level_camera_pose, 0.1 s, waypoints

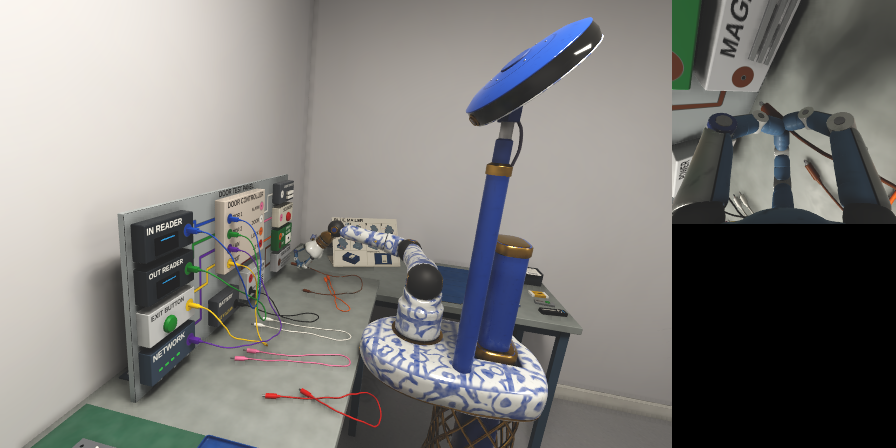R -126 577 1509, -63 76 13, 74 65 -18, 1, tips 0 -8 130, 9 2 134, -8 2 134. Base. Camera 663, 2 24 97, 100 -8 0
R468644627437576513574565482001t500500500i500500500m500500500 B500500500

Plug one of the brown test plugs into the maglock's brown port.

R464645629438577513575564482011t500511492i477489478m523489478 B501500500
